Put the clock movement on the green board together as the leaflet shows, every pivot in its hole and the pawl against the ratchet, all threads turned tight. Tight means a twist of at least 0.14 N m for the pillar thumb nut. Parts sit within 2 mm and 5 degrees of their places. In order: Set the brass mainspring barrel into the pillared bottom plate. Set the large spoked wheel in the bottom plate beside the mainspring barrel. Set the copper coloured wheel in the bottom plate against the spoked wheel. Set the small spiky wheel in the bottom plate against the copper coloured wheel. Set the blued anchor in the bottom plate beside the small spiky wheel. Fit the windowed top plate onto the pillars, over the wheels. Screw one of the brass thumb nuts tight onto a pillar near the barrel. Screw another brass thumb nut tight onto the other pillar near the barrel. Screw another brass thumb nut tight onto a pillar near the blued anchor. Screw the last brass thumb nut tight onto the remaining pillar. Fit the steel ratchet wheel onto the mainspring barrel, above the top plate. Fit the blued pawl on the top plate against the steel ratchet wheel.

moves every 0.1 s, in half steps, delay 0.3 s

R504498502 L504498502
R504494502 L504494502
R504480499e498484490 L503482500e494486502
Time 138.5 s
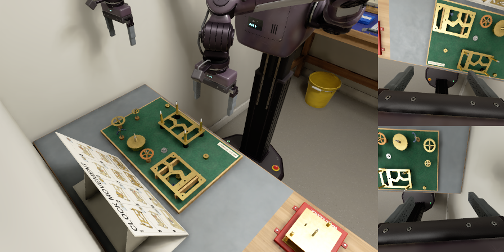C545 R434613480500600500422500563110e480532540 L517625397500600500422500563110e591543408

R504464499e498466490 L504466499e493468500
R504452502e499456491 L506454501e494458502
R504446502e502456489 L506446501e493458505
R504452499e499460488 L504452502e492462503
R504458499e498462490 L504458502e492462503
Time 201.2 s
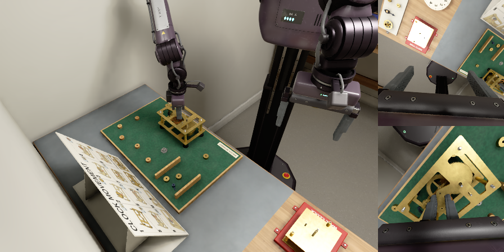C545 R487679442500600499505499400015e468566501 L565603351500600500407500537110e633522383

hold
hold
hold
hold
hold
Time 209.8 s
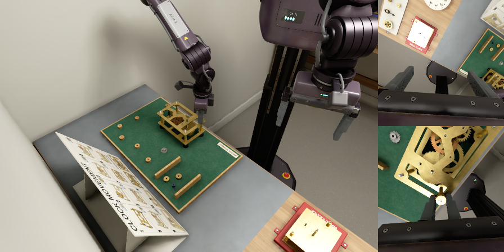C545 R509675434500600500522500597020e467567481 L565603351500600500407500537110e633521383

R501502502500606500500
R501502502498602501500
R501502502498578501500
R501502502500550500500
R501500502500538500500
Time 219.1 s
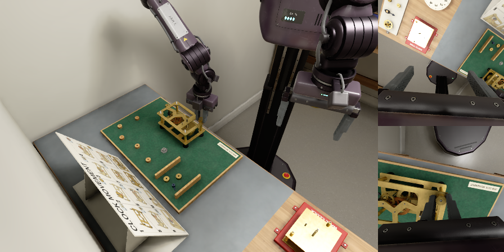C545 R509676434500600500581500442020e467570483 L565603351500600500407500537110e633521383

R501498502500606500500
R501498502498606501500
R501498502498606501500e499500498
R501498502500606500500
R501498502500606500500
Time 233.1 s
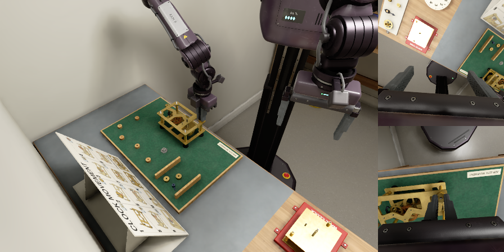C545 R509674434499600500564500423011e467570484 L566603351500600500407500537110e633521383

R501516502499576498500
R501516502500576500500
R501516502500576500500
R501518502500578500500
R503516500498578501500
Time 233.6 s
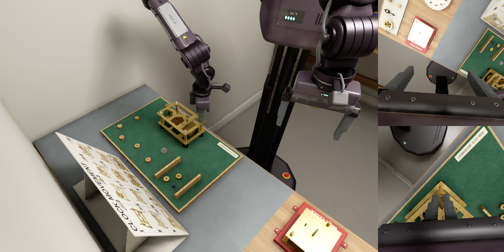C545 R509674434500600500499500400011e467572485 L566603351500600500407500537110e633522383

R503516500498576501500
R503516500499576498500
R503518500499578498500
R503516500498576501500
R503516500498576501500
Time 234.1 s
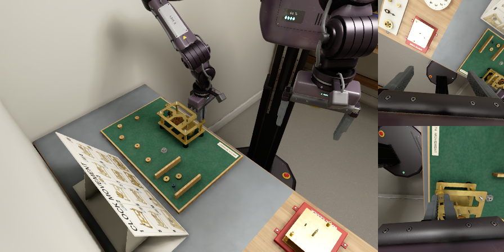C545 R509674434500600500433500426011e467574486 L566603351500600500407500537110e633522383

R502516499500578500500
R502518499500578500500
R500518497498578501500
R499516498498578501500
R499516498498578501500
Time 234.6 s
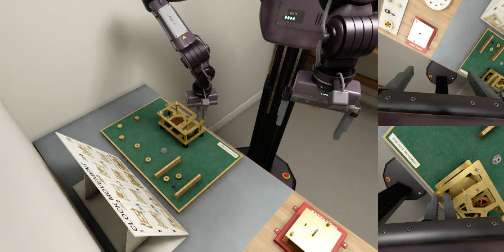C545 R510674434500600500401500489011e468575487 L566603351500600500407500537110e633522383

R498516497498560501500
R498516497500530500500
hold
R498516497498502501500
hold
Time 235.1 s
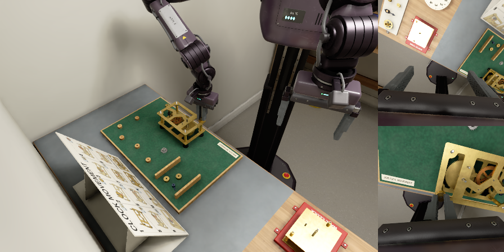C545 R510674434500600500413500548011e468576488 L566603351500600500407500537110e632522383

R499490496500500500515
R497474492498502501500
R493464476498484501500
R485464454501452502500
R477472436501430502500
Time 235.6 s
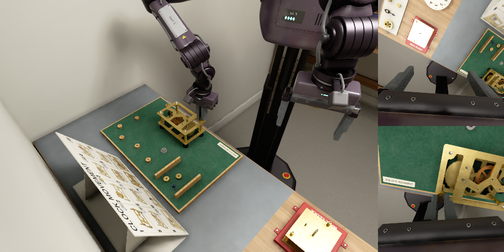C545 R509672433500600500413500549011e468576487 L565603351500600500407500537110e633522383

R472484425500424500500
R470494421500424500500
R468498420498424501500e509492435
R467500418498424501500e511482429
R468502420500424503500e516486428
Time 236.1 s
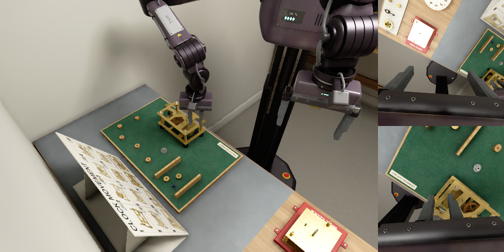C545 R503666417500600500400500498026e468575479 L566603351500600500407500537110e633521383

R471510423500424503500
R472520425498424501500
R474534431500424500500
R475548439501424502500
R482560454498424501500
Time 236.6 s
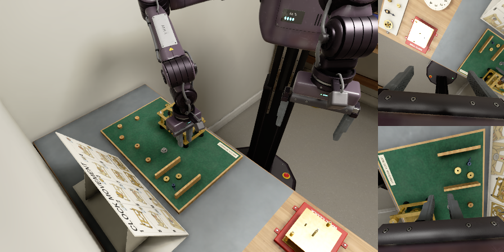C545 R493668394499600500427499432026e471573462 L565603351500600500407500537110e633521383

R491566472498424501500e531516454
R496560488498424501500
R499544496498422501500
R502528503498440501500
R502510503498474501500
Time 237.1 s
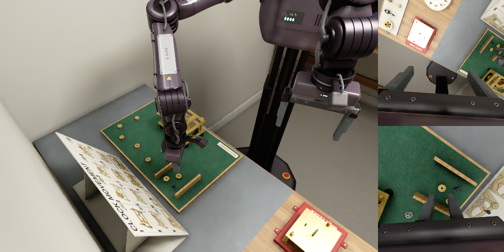C545 R488684381500600500491500400026e480576447 L565603351500600500407500537110e633521383

R504500502500494500500
hold
hold
R505506504
R507514503
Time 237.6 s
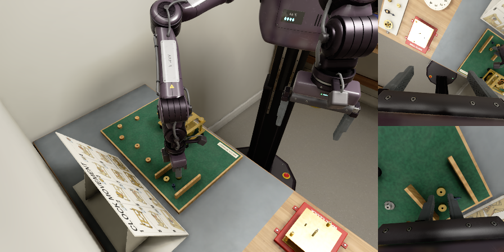C545 R487689381500600499526499403026e482578443 L565603351500600500407500537110e633521383

R507524503
R504532502
R504528502502500499500
R504518502
R503508500
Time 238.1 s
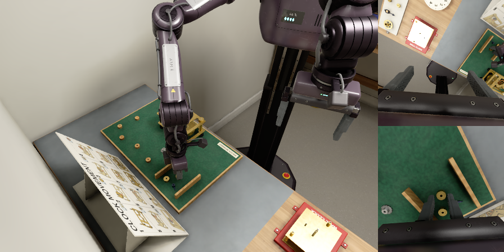C545 R488693381500600500526500403026e483580443 L565603351500600500407500537110e633521383

hold
hold
hold
R501496502498500501474
hold
hold
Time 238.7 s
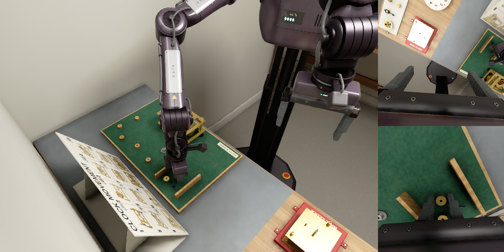C545 R488697381500600500526500403026e485583441 L565603351500600500407500537110e633521383

hold
hold
hold
hold
hold
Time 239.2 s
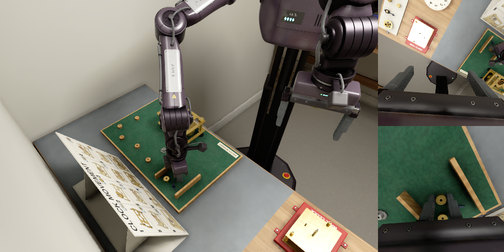C545 R488697381500600500526500403021e485583441 L565603351500600500407500537110e633521383

R502490503501478502500
R502474503501440502500
R503456505500414500500
R505440511500406500500e487442499
R506434523501404502500e485434506
R507436534501404502500
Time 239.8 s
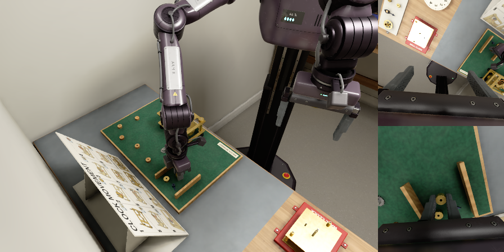C545 R488693381499600500554500416020e484580441 L565603351500600500407500537110e633521383

R507444549502406499500e472460534
R508454558502406499500e472472547
R509464565500406500500e471478552
R511472568500406500500e474488554
R513480571503406500500e473508560
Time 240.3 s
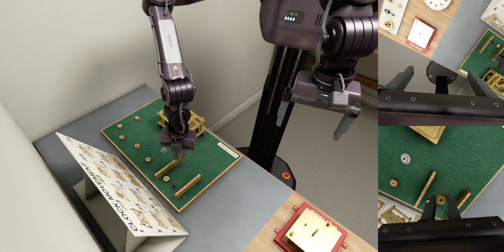C545 R490677390499600500600501492020e477564447 L566603351500600500407500537110e633521383

R511486572501404502500e477508562
R512492570501404502500e483504556
R511494561502406499500e488504545
R509498548503404500500
R507498534501404502500
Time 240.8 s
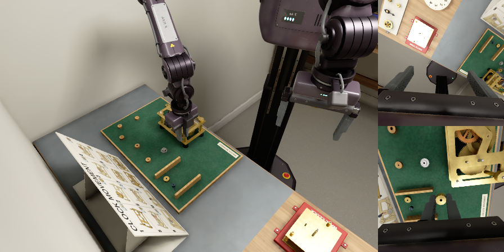C545 R492671409499600499567501574020e469562466 L565603351500600500407500537110e633521383

R505498521500426500500
R504498509500466500500
hold
hold
hold
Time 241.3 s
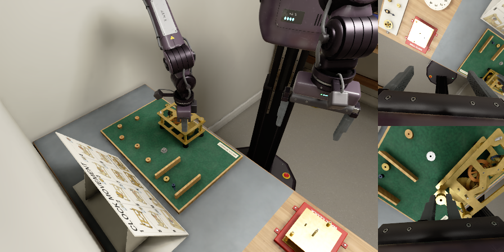C545 R493671419500600499495501600020e467561476 L565603351500600500407500537110e633521383

hold
R503500500
R503506500502500499500
R504510502
R503510500
R503508500
R501508502
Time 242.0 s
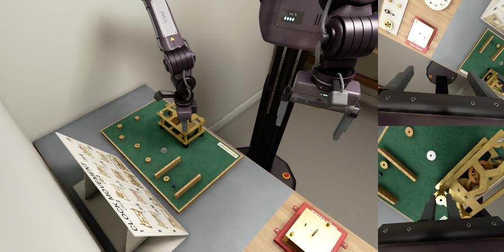C545 R493672419500600500494500600020e467561475 L565603351500600500407500537110e633521383

R501510502
R501510502
R501506502
R501498502
hold
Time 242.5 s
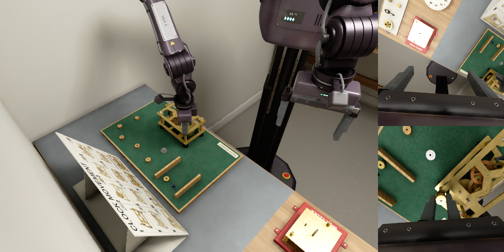C545 R494675419500600500494500600020e468563473 L565603351500600500407500537110e633521383

hold
hold
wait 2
R501498502500546500500
R501498502500590500500
R501498502500604500500
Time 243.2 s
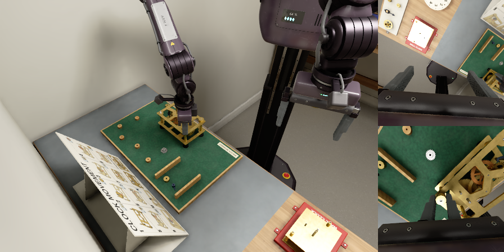C545 R494676419500600500494500600020e468563473 L565603351500600500407500537110e633521383

R501498502500606500500
R501498502500606500500e500504497
R501498502500606500500
R501498502501606502500
R501498502501606502500
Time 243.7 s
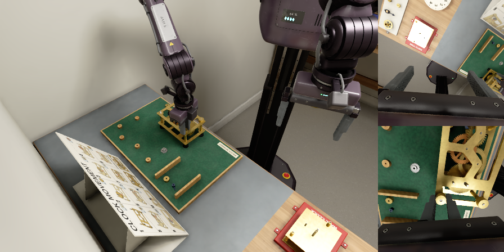C545 R494676418500600500564500577020e467566476 L565603351500600500407500537110e633521383

R501498502500606500500
R501498502500606500500
R501498502500604500500
R501498502500604500500e500504497
R501498502501606502500
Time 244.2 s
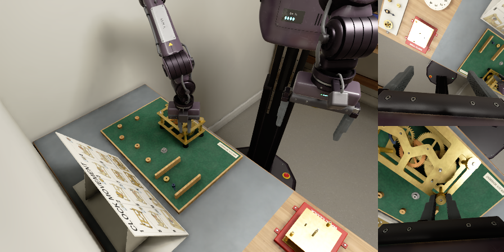C545 R494676418500600500600500496020e467568477 L565603351500600500407500537110e633521383

R501498502501606502500
R501498502500606500500
R501498502500606500500
R501498502501606502500e499502496
R501498502501606502500
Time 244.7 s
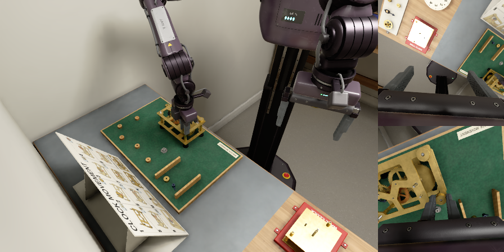C545 R494676418500600500541500409020e467570478 L565603351500600500407500537110e633521383

R501498502501606502500
R501498502500606500500
R501498502500606500500
R501498502500606500500e501502494
R501498502500606500500
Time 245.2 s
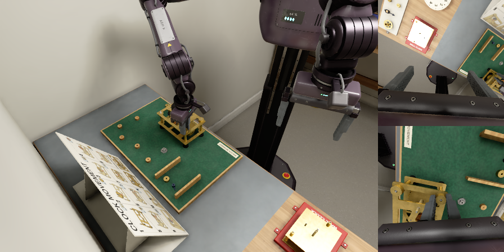C545 R494676419500600500452500412020e468572479 L565603351500600500407500537110e633521383

R501496502500606500500
R501496502500606500500
R501496502500606500500
R502496503500606500500
R502496503500598500500
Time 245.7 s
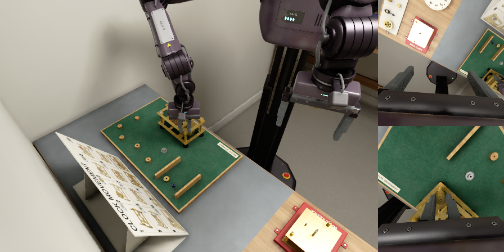C545 R494676419500600500400500495020e468574480 L565603351500600500407500537110e633521383

R501496502500560500500e501500492
R501496502500520500500
hold
hold
R501498502500500500500
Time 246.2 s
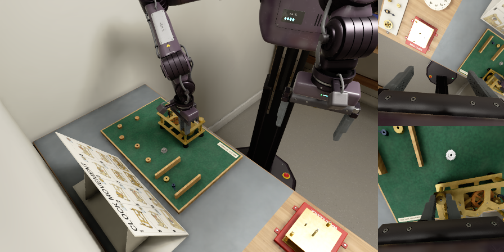C545 R494676418500600500438500578020e468576481 L565603351500600500407500537110e633521383

hold
hold
hold
R501498502500498500510
R501498502500498500506
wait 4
R506498501500496500500
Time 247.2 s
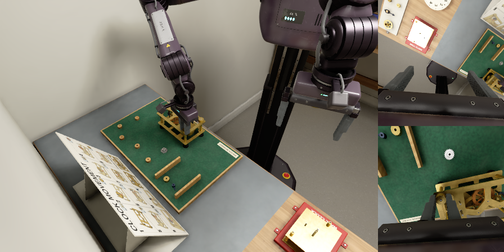C545 R494676418500600500441500581020e468575481 L565603351500600500407500537110e633521383

R506498501500462500500
R504496502500420500500
R504496502500400500500
R501498502500396500500
R503500500498396501500e500494490
